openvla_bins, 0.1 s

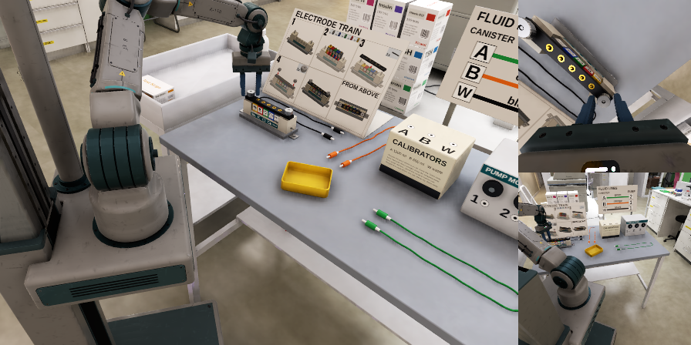R -28 -255 1205, -3 78 62, -99 5 -12, 34. Base. Camera 637, 4 -78 -62

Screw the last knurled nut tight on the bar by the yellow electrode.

127 128 128 129 94 101 79 128 128 128
